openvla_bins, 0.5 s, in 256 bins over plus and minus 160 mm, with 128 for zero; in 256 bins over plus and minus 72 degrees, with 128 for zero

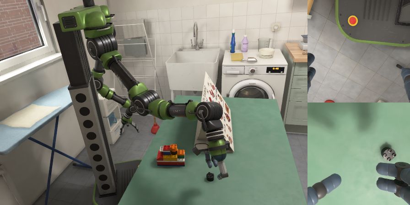R 233 262 859, 11 89 45, -16 -43 89, 46, tips 0 -32 130, 12 31 130, -12 31 130. L -204 247 1931, 14 88 45, -98 18 -4, 126, tips 0 75 145, 12 -74 147, -12 -74 147. Base. Camera 1627, -11 -89 -44

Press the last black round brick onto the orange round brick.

127 126 129 128 128 128 93 128 128 128 128 128 128 128 128 128 128 128 130 128 128 128 255 128 128 128 128 128 128 128 128 128 128 130 128
